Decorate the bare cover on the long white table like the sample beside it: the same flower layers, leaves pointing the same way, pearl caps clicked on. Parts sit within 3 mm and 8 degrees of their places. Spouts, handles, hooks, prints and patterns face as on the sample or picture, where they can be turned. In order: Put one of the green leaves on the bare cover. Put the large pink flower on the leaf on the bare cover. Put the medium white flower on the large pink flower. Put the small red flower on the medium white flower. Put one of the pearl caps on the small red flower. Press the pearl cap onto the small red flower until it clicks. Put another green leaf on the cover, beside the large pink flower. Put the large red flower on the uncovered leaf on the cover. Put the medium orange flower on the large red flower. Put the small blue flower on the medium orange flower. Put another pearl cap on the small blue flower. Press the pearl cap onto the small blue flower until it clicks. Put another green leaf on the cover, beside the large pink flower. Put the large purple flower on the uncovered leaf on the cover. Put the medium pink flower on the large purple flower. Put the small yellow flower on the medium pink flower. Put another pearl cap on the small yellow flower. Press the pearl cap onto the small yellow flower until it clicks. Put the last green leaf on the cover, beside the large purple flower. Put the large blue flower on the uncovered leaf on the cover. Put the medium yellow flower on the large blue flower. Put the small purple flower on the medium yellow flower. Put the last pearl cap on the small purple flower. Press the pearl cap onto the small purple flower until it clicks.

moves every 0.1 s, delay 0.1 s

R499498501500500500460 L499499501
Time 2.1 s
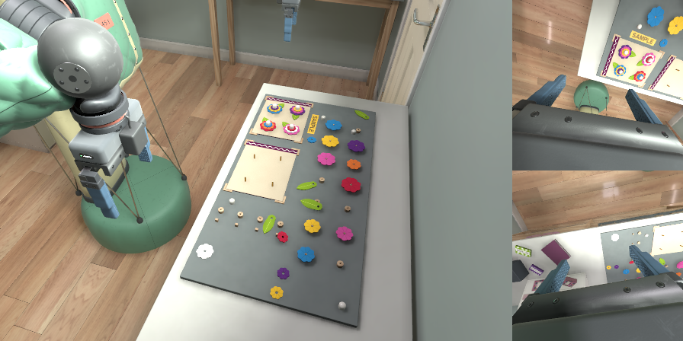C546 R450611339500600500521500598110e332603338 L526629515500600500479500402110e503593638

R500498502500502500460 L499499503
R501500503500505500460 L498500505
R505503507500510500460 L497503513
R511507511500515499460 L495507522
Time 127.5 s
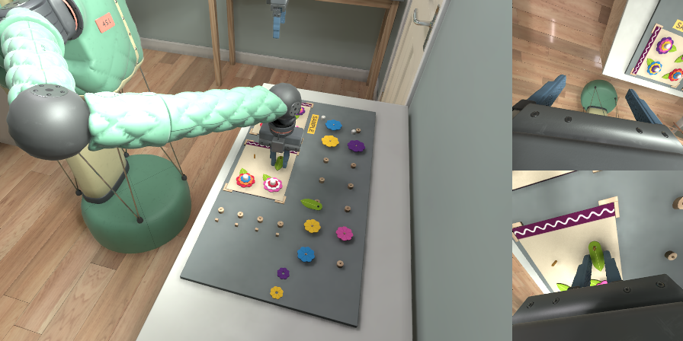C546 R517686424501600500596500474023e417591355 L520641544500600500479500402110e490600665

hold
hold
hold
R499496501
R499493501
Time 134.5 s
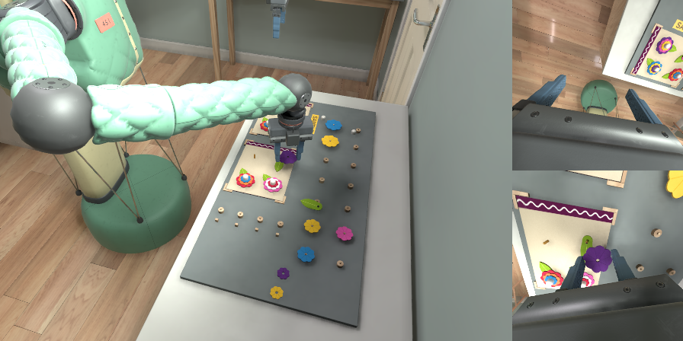C546 R522679423500600500599500512048e420589356 L520641544500600500479500402110e490599665

hold
hold
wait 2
R499499502
R500499502
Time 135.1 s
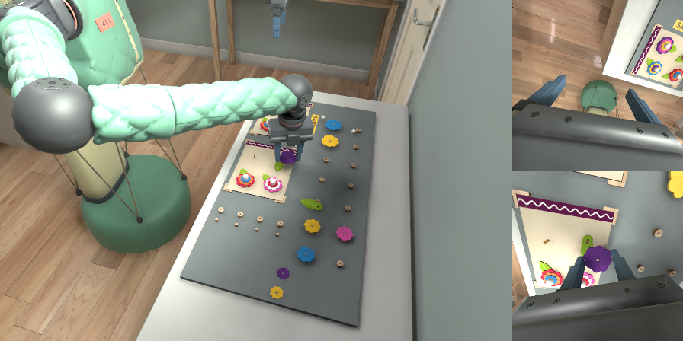C546 R522679423500600500599500512048e420589356 L520641544500600500479500402110e490599665

R500498502
hold
hold
hold
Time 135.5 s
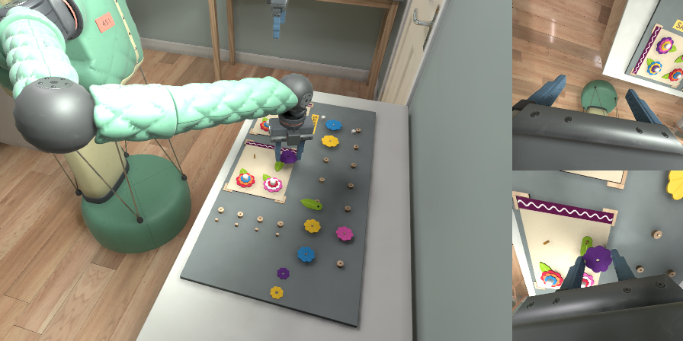C546 R523679424500600500599500512048e420589357 L520641544500600500479500402110e490599665

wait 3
R496499504
R493500509
R491501512
R491502513
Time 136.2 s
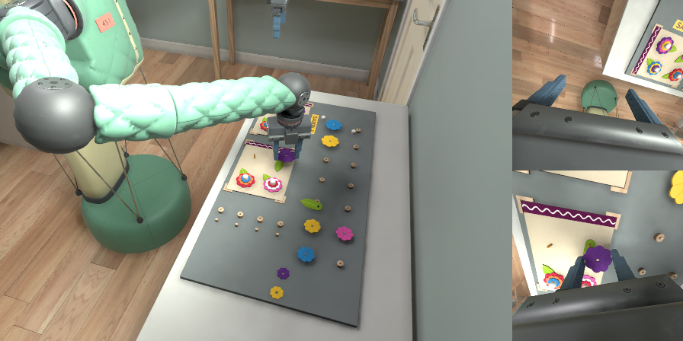C546 R521679427500600500599500512048e420589357 L520641544500600500479500402110e490599666

R492504511
R494505507
R496506504
R498506502
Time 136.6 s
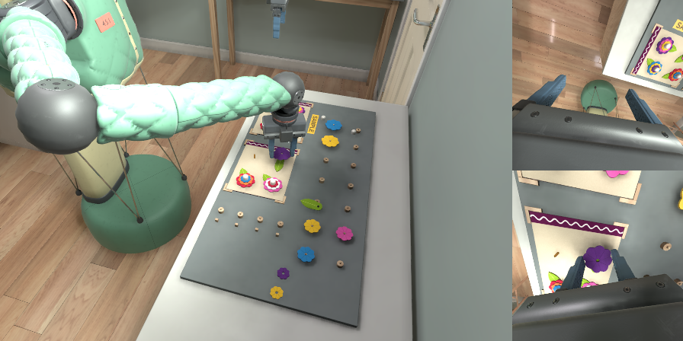C546 R518682430500600500599500512048e421590357 L520641544500600500479500402110e490599665

R499505501
R499503501
R499501500
R499501500
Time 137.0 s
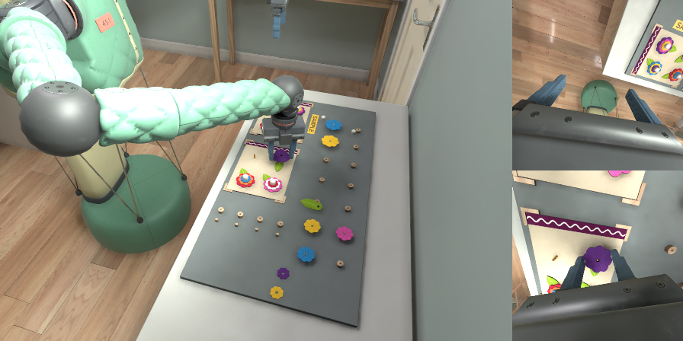C546 R518684430500600500599500512048e421591357 L520641544500600500479500402110e490599665

R499502500
R499502501500500500508
hold
hold
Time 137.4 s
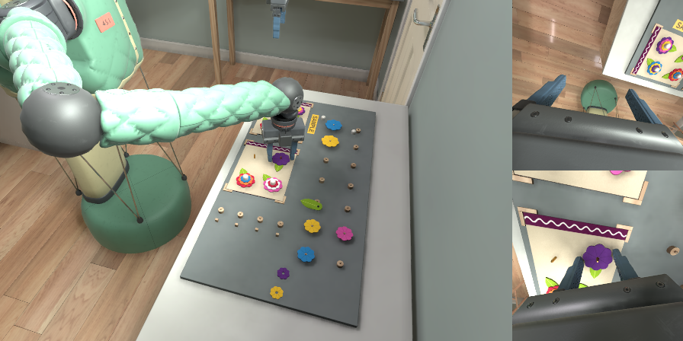C546 R518685430500600500599500512056e421591357 L520641544500600500479500402110e490599666

hold
R499499500
hold
hold
hold
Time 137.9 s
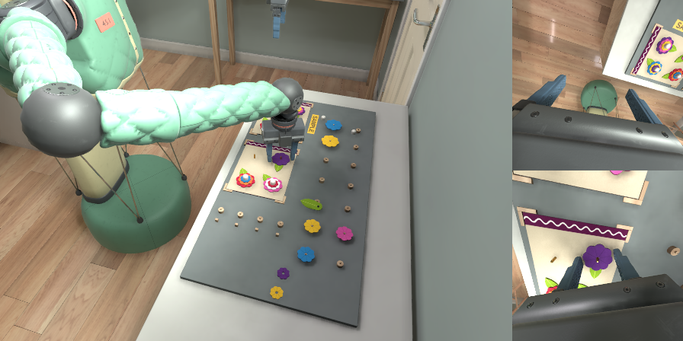C546 R518685430500600500599500512056e421591357 L520641544500600500479500402110e490599665

R499496501
R499493501
R499489500
R500487500
R501486497
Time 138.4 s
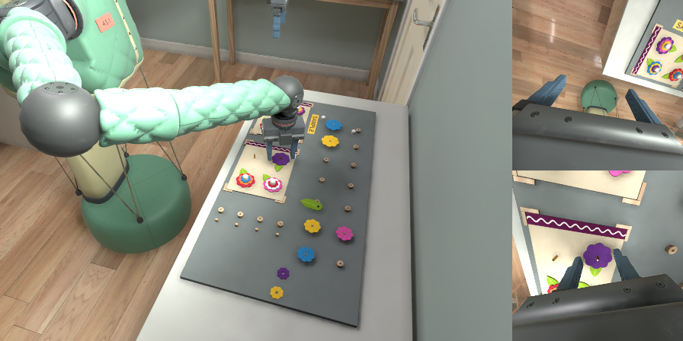C546 R518683430500600500599500512056e421591357 L520641544500600500479500402110e490599665

R504487492499500499489
R509490482e504497503
R515492472500499500500
R520494462
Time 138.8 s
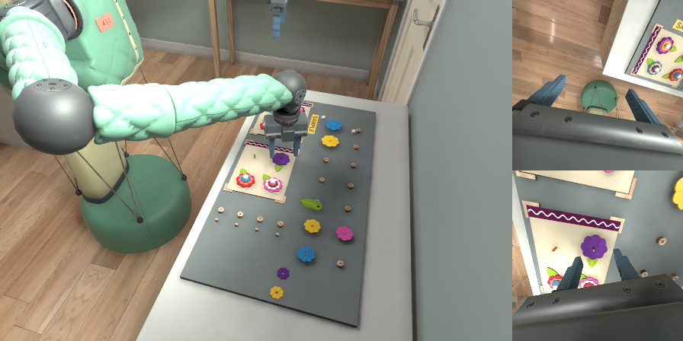C546 R520679426501600500599499512048e420589356 L520641544500600500479500402110e490599665

R522497456500499500500
R524499454
R524499454e508506504
R524499455e511505506
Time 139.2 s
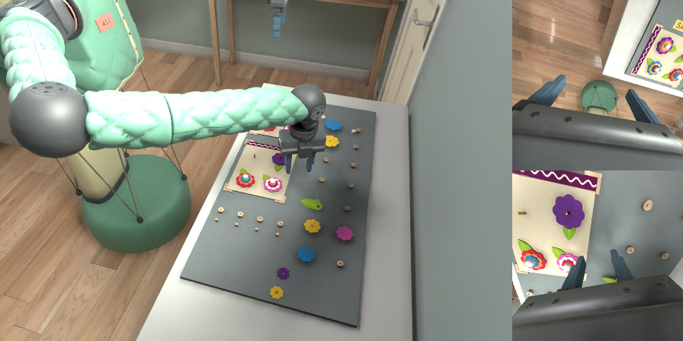C546 R531678407500600500599500513045e419591356 L520641544500600500479500402110e490599666

R525498454499499500500e514505508
R524498454
R523498456
R524498455500499499500
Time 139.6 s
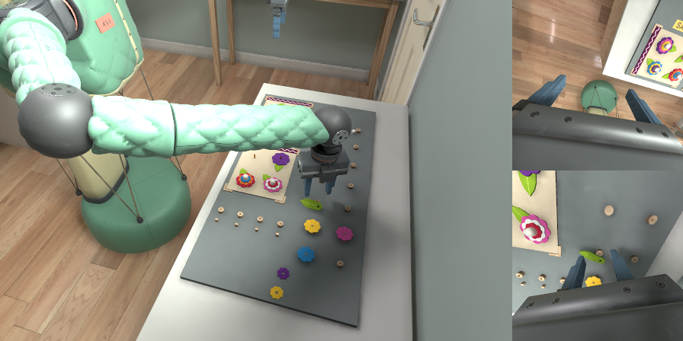C546 R540678389500600500599500514045e421592357 L520641544500600500479500402110e490600666

R524498457
R520500461
R516500470499499500500
R510503482
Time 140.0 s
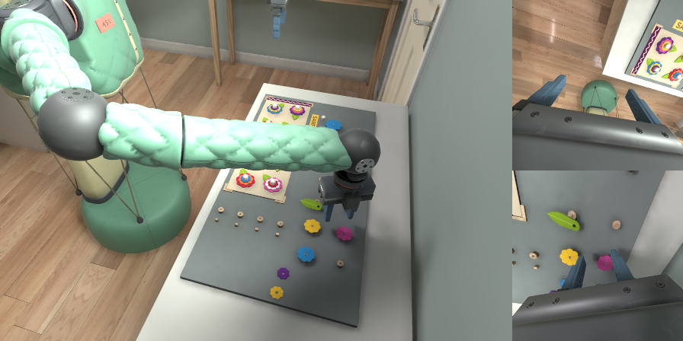C546 R551678369500600501599500515045e427596360 L520641543500600500479500402110e490600666

R505504491
R501503498499499499500
R500501500
R499500501
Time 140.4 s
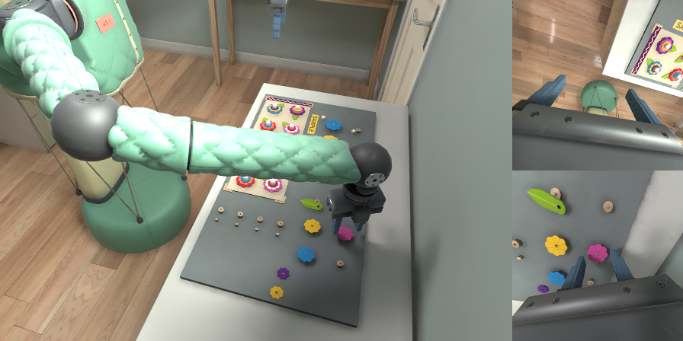C546 R554680365500600500599500516045e428597361 L520641543500600500479500402110e490600666

hold
hold
hold
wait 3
R499501501
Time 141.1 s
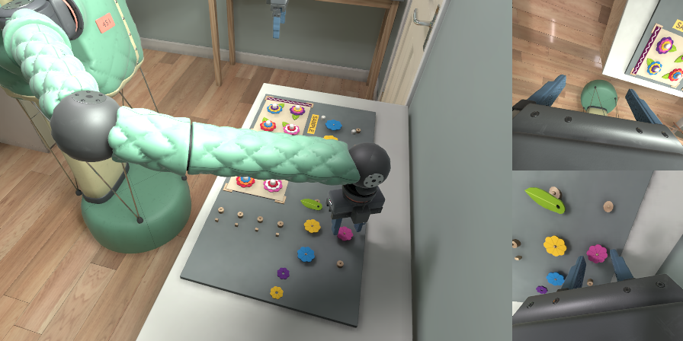C546 R554681365500600500599500517045e428597361 L520641544500600500479500402110e490600666

R498505501
R498507501e511506507
R499506501
R500503501
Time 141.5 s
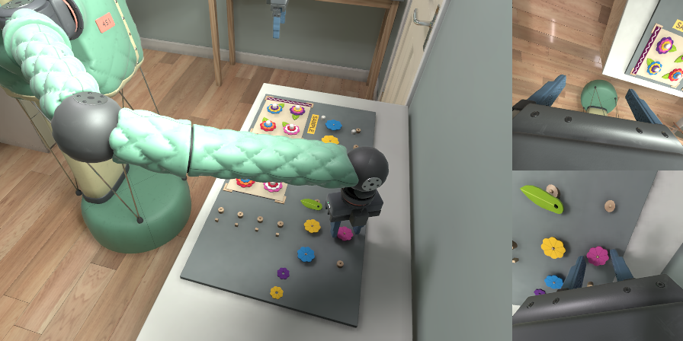C546 R553684365500600500599500516045e429598361 L520641543500600500479500402110e490599666

R499501501
R499499501
R499498501500500500490
hold
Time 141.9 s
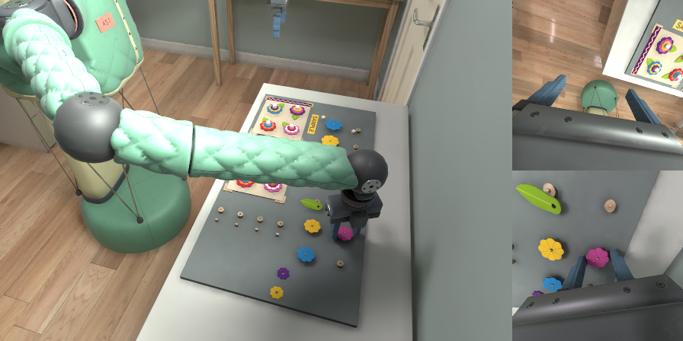C546 R553685365500600500599500516045e429598361 L520641543500600500479500402110e490599666

hold
hold
R499497501
R499494501
